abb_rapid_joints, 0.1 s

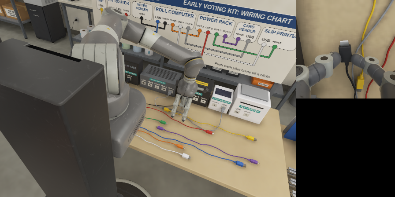R joints -31 92 -66 102 -59 -78 -50, 556 -176 51, 2 -2 -100, -100 4 -2, 16, tips 0 -20 175, 30 100 174, 0 19 177, -30 98 175. Torso joints 931. Base. Camera -259 -245 775, 71 25 -66, 38 -92 6
MoveAbsJ [-30.6,92.4,-66.3,102.1,-59.2,-77.9,-49.8], vmax, fine, tool0;
g_MoveTo 15.7;
Set_thumb [0.0,-19.9,175.4];
Set_index [30.3,99.8,174.1];
Set_middle [0.0,19.1,177.3];
Set_ring [-30.3,97.6,174.9];
Set_torso [930.6];
Set_base [0.0,0.0,0.0];

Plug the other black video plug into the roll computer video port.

MoveAbsJ [-35.2,90.4,-68.0,105.7,-60.1,-79.0,-49.1], vmax, fine, tool0;
g_MoveTo 0.7;
Set_thumb [0.0,-8.4,171.2];
Set_index [30.3,94.8,176.1];
Set_middle [0.0,1.9,170.9];
Set_ring [-30.3,94.6,175.9];
Set_torso [931.5];
